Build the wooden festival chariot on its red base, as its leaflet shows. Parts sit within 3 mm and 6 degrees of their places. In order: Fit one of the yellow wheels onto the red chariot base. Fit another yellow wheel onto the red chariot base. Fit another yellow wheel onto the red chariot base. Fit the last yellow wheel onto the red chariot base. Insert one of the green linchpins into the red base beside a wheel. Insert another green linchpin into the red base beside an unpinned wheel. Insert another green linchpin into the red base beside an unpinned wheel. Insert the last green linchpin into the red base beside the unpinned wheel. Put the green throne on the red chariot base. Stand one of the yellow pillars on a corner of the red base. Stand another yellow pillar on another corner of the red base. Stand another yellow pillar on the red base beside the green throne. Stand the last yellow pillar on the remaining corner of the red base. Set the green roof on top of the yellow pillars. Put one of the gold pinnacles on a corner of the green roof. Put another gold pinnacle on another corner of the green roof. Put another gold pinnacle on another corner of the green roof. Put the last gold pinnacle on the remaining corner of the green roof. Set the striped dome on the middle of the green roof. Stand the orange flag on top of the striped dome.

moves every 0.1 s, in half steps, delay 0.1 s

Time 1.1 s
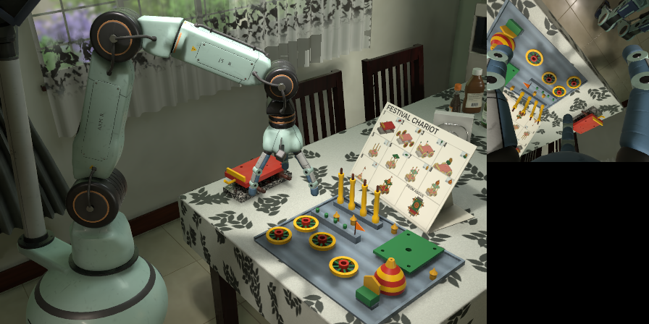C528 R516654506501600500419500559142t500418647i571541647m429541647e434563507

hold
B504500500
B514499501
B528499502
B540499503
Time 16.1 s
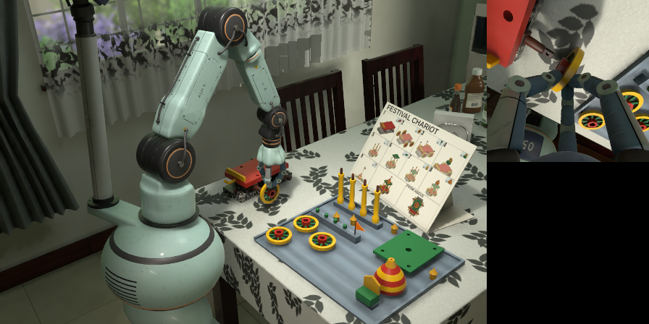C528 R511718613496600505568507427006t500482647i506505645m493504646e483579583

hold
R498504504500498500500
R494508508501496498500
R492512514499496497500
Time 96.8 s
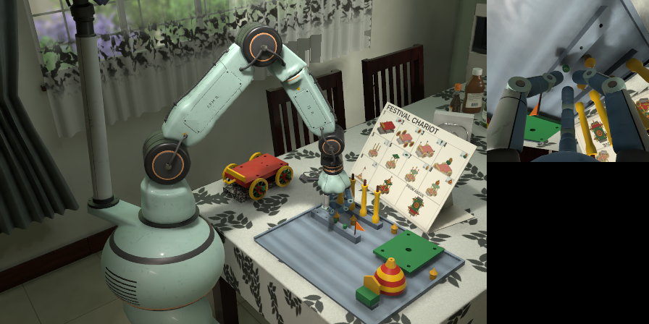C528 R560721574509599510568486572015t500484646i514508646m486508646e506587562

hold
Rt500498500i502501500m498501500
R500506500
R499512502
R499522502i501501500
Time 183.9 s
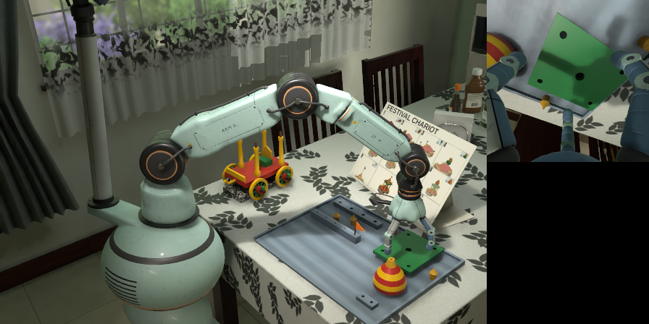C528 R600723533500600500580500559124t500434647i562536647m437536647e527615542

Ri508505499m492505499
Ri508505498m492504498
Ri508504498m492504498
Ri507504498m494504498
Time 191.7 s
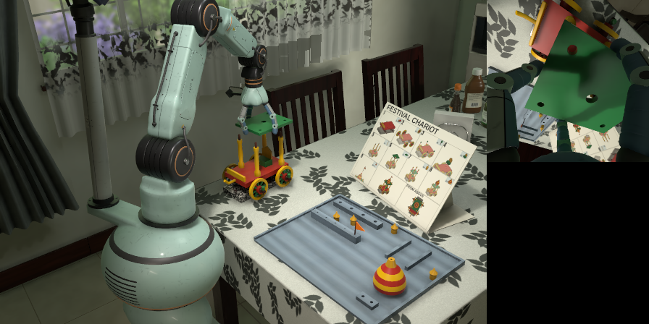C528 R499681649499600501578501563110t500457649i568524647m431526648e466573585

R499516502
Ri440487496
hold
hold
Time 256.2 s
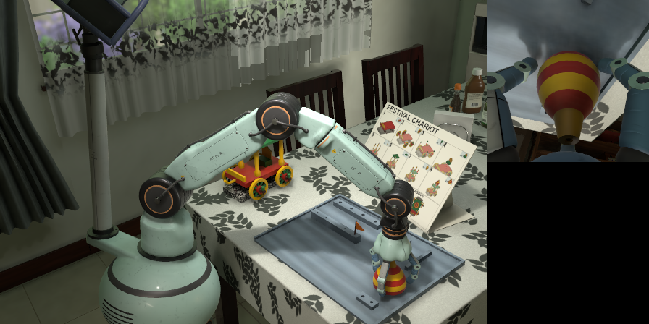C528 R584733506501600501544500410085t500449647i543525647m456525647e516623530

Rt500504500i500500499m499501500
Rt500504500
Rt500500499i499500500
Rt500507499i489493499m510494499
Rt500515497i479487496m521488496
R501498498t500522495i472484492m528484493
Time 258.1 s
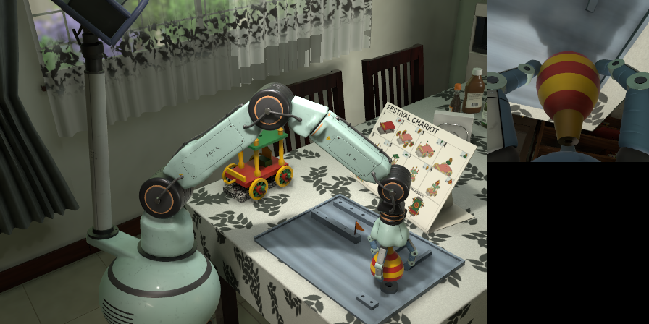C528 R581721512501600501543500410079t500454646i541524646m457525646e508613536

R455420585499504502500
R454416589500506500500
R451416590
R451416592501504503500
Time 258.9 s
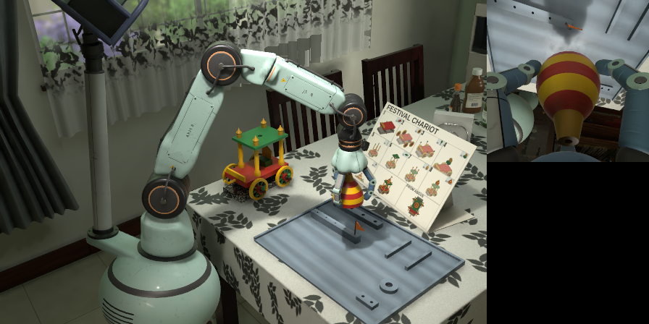C528 R560688551501600500536500407079t500454646i541524646m457525646e477592553

R459468576502504501500
R467480564502504501500
R469484559501504503500i475483493m526486494
R463482573501504503500
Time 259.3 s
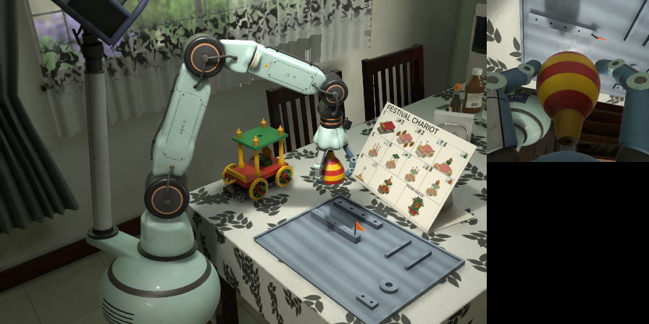C528 R551682567501600501533500406079t500454646i541524646m457525646e469590556

R455478587500506500500
R447474595500506500500
R450476594502504501500
R459480578502504501500
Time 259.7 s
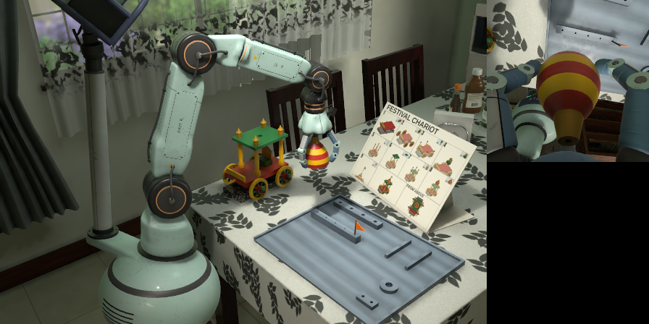C528 R541677587501600500530500404079t500454646i541523646m458525646e463588558

R468484560
R467486562502504501500
R463488573502504501500
R455490587500504500500
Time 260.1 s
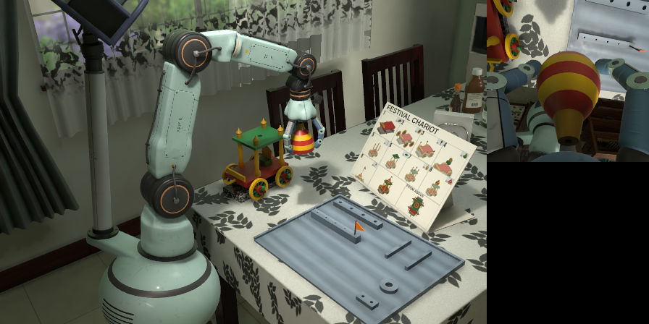C528 R533674601501600501527500404079t500454646i541523646m458525646e460588560

R448494598500506500500i474485493m525485494
R445502600502506501500
R448508598502506501500
R449512596502506501500
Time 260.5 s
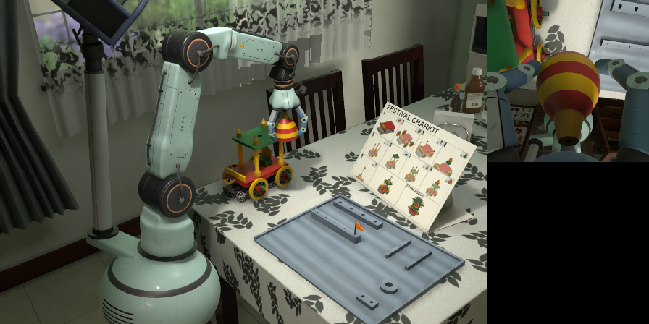C528 R521673622501600500523500403079t500454646i541523646m457525646e461589565

R448514598502504501500
R448514598502504501500
R451516592502506501500
R459520578
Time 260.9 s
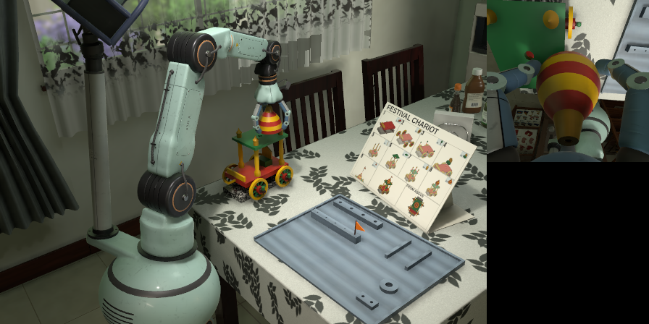C528 R510676644501600500519500402079t500454646i541523646m457525646e463594575

R467524562502504501500
R482526533
R493526512
R500516500
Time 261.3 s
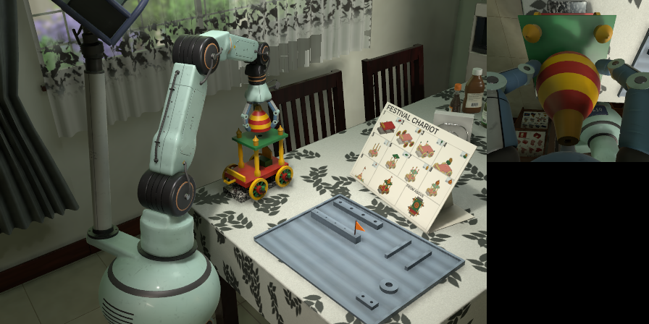C528 R504682655500600500517500401079t500454646i541523646m457525646e464597581

hold
hold
R500498500
R500500500
R500508500
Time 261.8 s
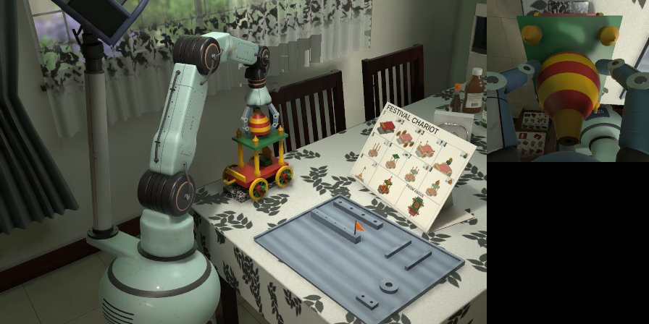C528 R504683655500600501517501401079t500454646i541523646m457525646e464597581

R501518498
R501520498
R501516498503500499500
R500512500
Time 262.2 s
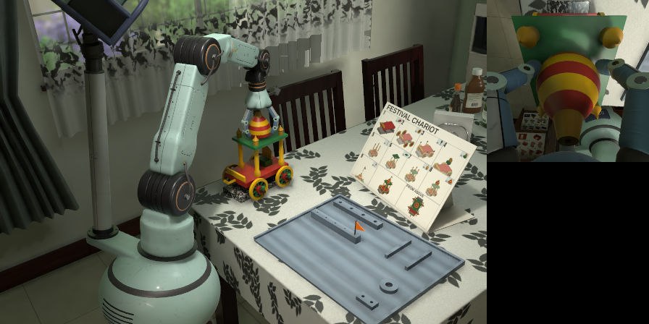C528 R504687655500600501517501401079t500454646i541523646m457525646e465597582

R500510500500500500500
hold
R500502500
hold
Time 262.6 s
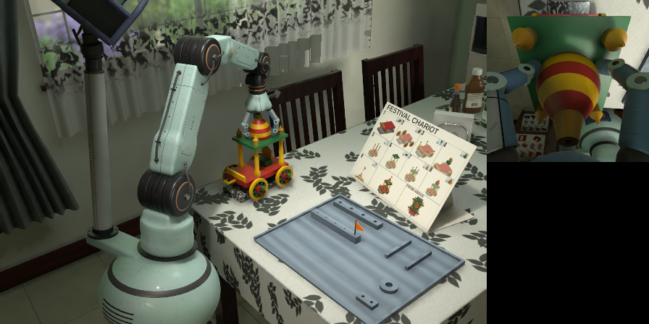C528 R504689655500600502517502401079t500454646i541523646m457525646e465597582

hold
R500504500t500510499i486492498m513492498
Rt500501500i500500501m500500501
Rt500498500i502501500m498501500
Rt500496500i503502500m497502500
Rt500491500i507504500m493504500
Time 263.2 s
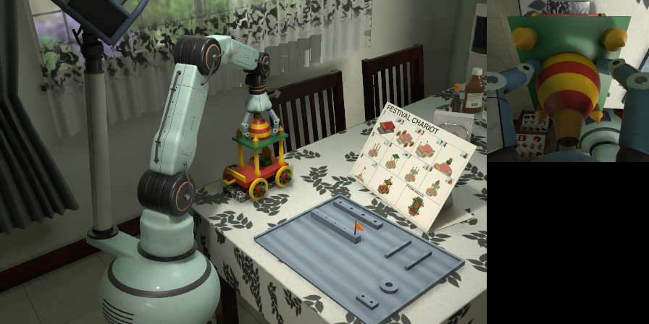C528 R504689655500600502517502401083t500452646i543525647m456526647e465598582

Rt500491500i507504500m492504500
Rt500494500i507504500m492504500
Rt500499500i505503499
Rm496502499
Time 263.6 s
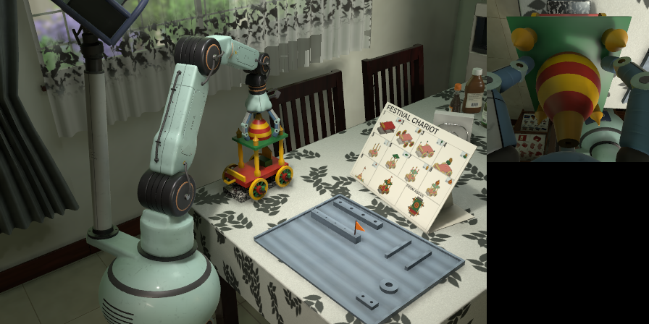C528 R504689655500600501517501401099t500443646i549528647m449529647e465598582

Ri501500500
Ri498499500m498501500
hold
Ri497498500m503498500
R500494500m504498500
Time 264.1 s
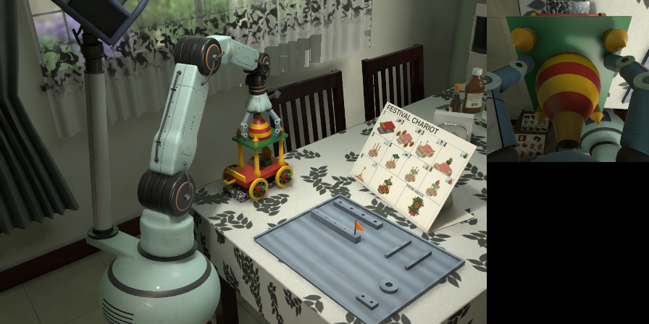C528 R504689654500600501517501401101t500444647i550529646m446531646e465598582

R500484500m505497500
R500466500
R500446500
R500434500
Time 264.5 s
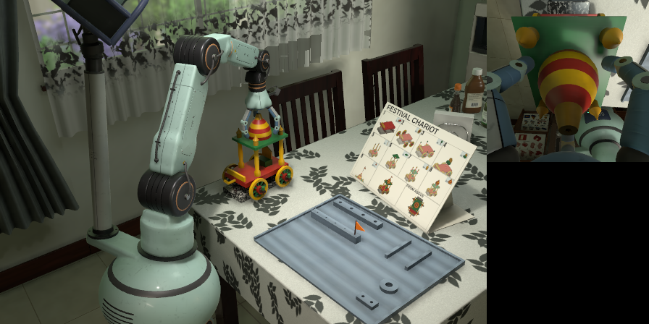C528 R504684654500600502517502401096t500444647i549528646m451528646e464596580

R500428500
R499438502
R499458502
R502478501
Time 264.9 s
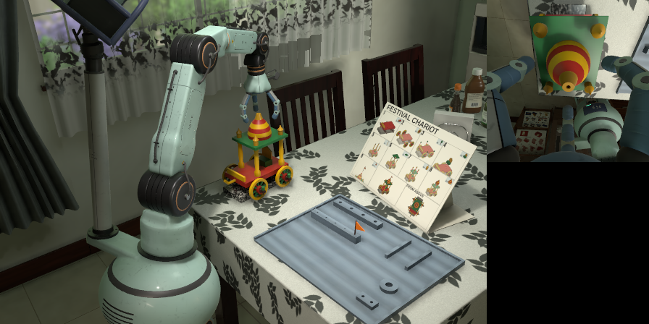C528 R504669655500600502517502401096t500444647i549528646m451528646e463595578

hold
hold
hold
R506496490500492500500t500510500i489494500m511494500
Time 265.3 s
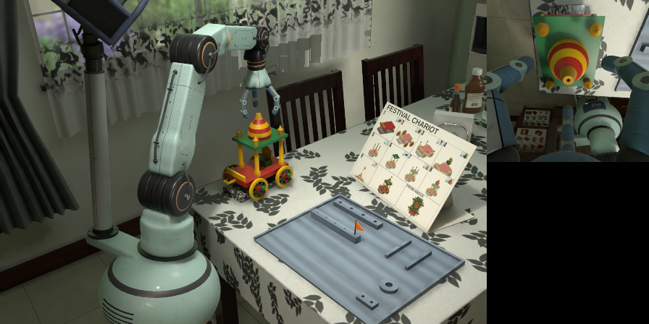C528 R504668655500600502517502401096t500444647i549528646m451528646e463595578

R516490476500482500500
R531480457500468500500i489494500m511494500
R543470438500452500500t500510500i489494500m510494500
R556464419500438500500t500511500i490494500m510494500
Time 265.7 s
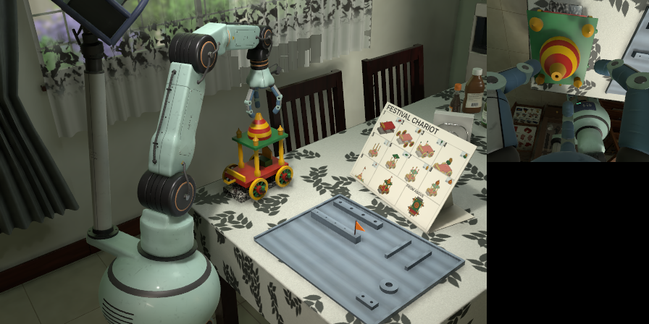C528 R509665648500600502535502406074t500454647i538522646m462522646e462592573

R566460404500428500500t500512500i490494500m510494500
R570468399500424500500t500512500i490494500m510494500
R565484408500428500500t500512500i490494500m510494500
R557500420500438500500t500512500i490494500m510494500
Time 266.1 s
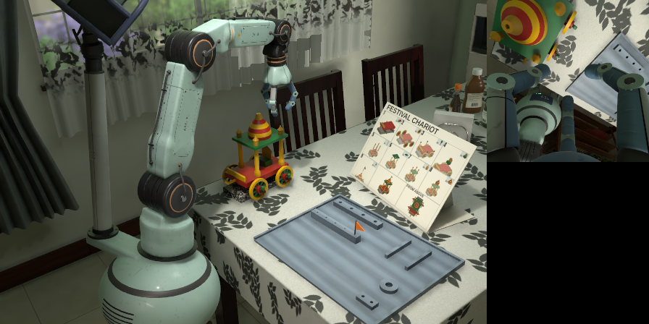C528 R523657627500600503578502437046t500468647i527515646m473515646e462589564

R543512438500452500500t500512500i490494500m510494500
R536518450498460499500t500502499i498499499m502499499
R536522450498462499500t500505498i493496497m506496497
R543528440500454500500t500501500i499500500m501500500
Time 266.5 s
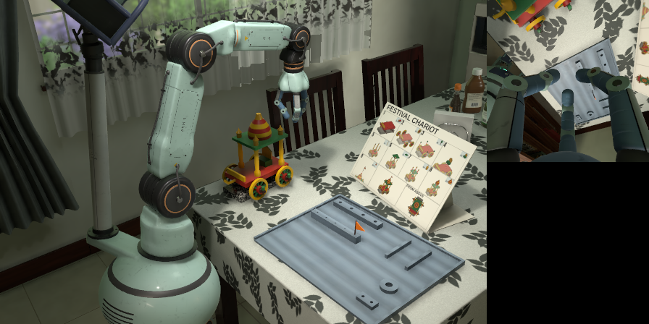C528 R533660614499600503595502469026t500479646i518510646m482510646e464589562

R550532428501444498500t500505499i495497499m505497499
R548532431501448498500t500507498i493496497m508496497
R540528441500456500500t500503501i498499501m502499501
R534524449500460500500t500500501i500500501m500500501
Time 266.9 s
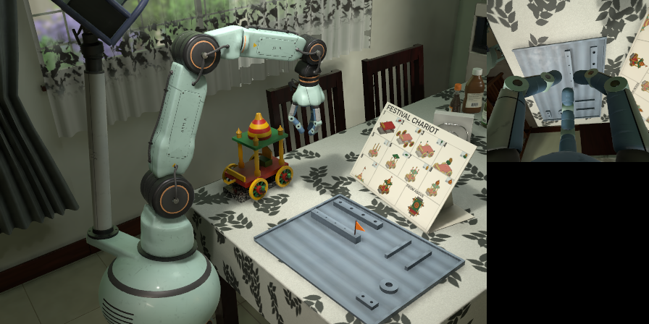C528 R543667599498600503600502506013t500485645i512507644m488507644e468590561

R536528450501460498500t500502500i497499500m502499500
R543542440501454498500t500501500i500500501m500500501
R548558431501448498500t500504498i496498498m504498498
R548572431501446498500t500498501i503501501m498501501
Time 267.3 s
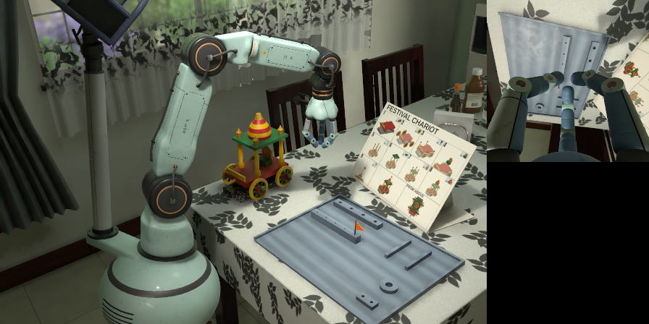C528 R552674587498600503592501538011t500486645i511507645m488507645e474592560

R545580434501448498500m498501501
R542582437501452498500i503502502
R542582437501454498500
R543584440501454498500
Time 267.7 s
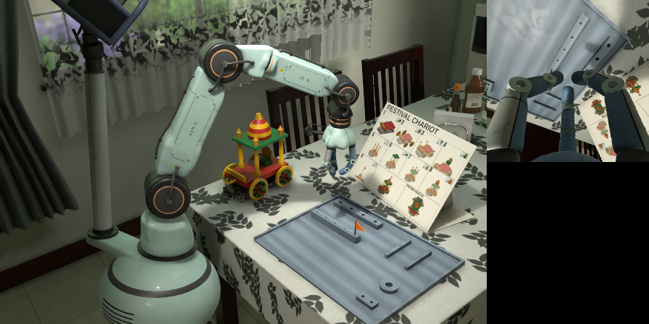C528 R562692573497600504572500570015t500484646i513508646m487508646e486598558

R543584440501454498500
R538580446501458498500
R529572458501466498500
R517556475501480498500
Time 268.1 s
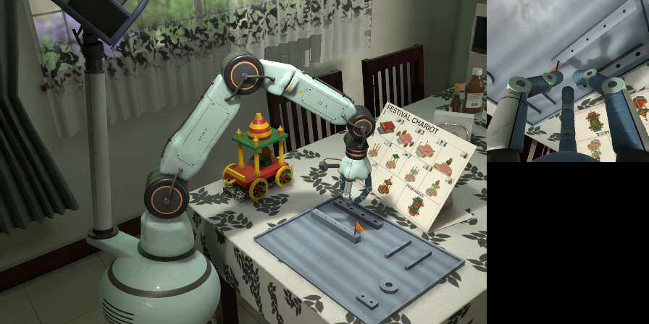C528 R570710560497600504545498589016t500484646i514508647m487508646e498606555

R506536492
R500516500
hold
hold
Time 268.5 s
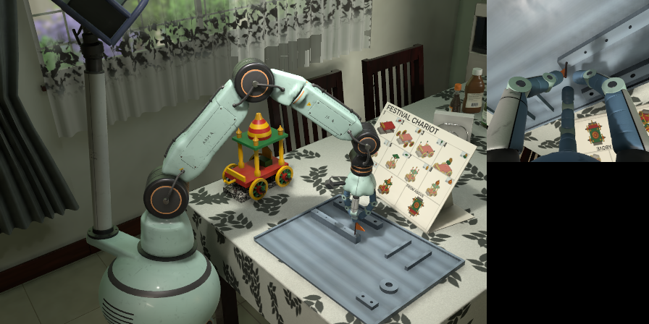C528 R572716558497600504540498591016t500484646i514508647m487508646e501608555

R498512499497498497500
R496526500493496495500
R496542500495496496500
R497550501497498497500
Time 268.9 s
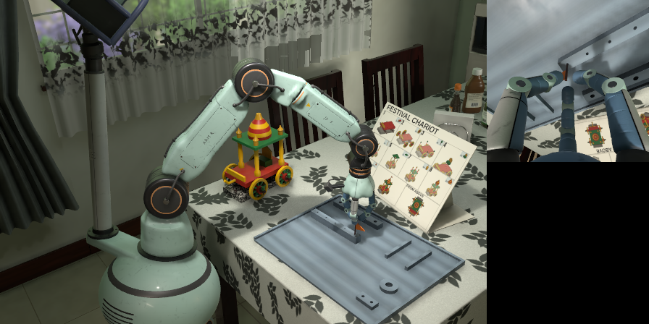C528 R572720558499600501539500592016t500484646i514508647m487508646e502609556

R498544499
R498532499
R500516500
hold
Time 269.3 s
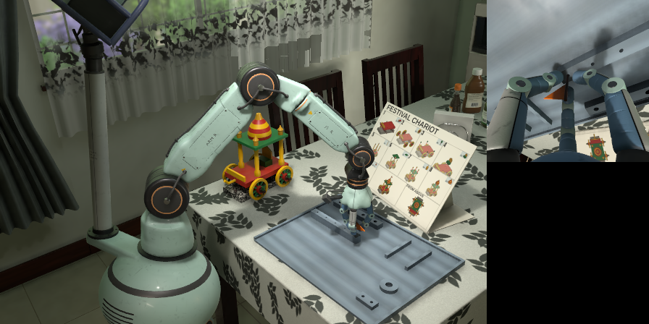C528 R571729558500600500538500592016t500484646i514508647m487508646e504612556

hold
Rt500504500i496497500m504498500
hold
Rt500504500i495497500
Rt500504500i495497500m504498500
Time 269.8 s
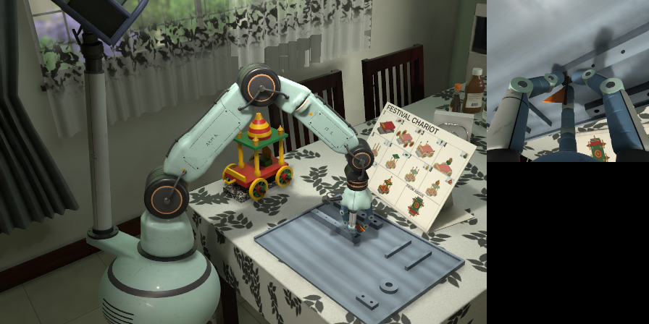C528 R571729558500600500538500592009t500487646i511506647m489506646e504612556

Rt500504500i495497499m504498500
Rt500504500i495497499m504498500
Rt500505500i496498500m504497500
Rt500502499i497498498m503498498
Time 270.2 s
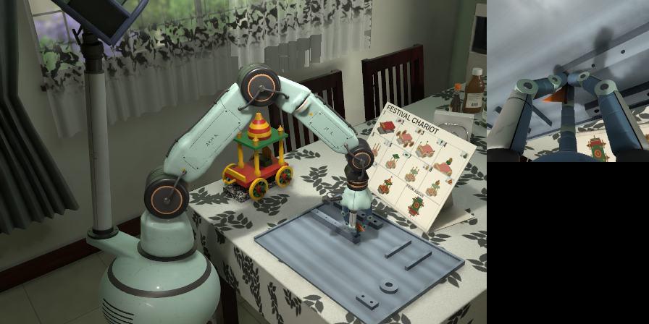C528 R571729558500600500538500592001t500491647i507504647m492505647e504611556

Rt500505497i493496495m507496495
hold
R500500500
R500492500
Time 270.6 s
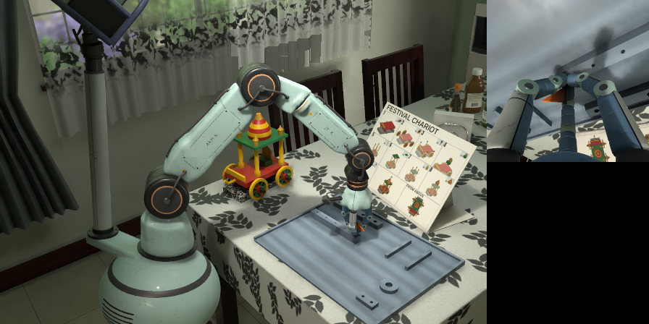C528 R571729558500600500538500592000t500492646i506503646m493505646e504612556

R500480500i494497497
R500470500
R500462500
R500468500
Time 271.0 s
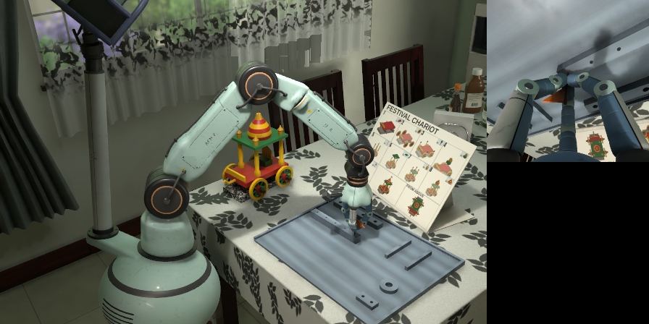C528 R571724558501600500538500592000t500492646i506503646m493505646e501609556

R500476500
hold
R500496500499500502500
R500500500
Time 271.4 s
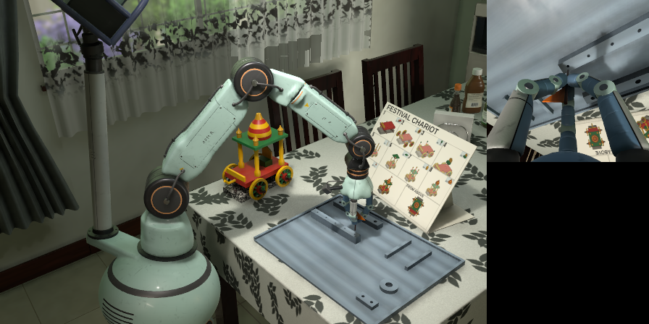C528 R571720558500600500538500592000t500492646i506503646m493505646e500608556

hold
hold
hold
R494494508
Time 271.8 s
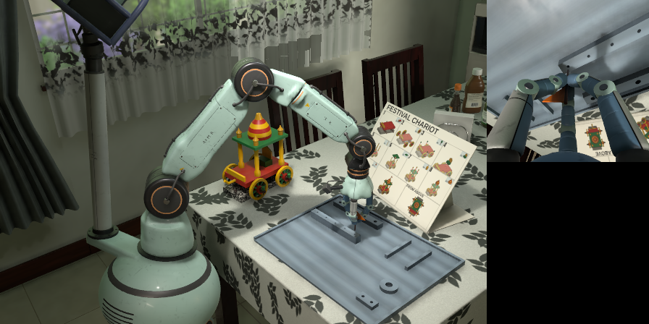C528 R571720558500600500538500592000t500492646i506503646m493505646e500608556

R487484521
R474470537
R462456555500498500500m505495497
R450442572
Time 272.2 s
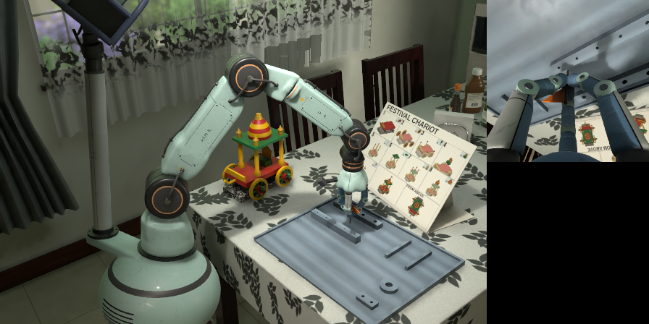C528 R566714566500600500538500593000t500492646i506503646m493505646e494603559

R443434584500498500500
R439432589499498502500
R439432589499498502500
R444440583499498502500
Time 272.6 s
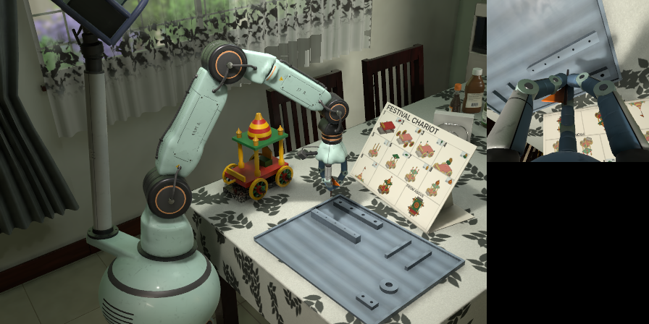C528 R553699585500600499536501593000t500492646i506503646m492504646e480596563

R451448571499498502500
R462460555
R470468546
R467466549500498500500
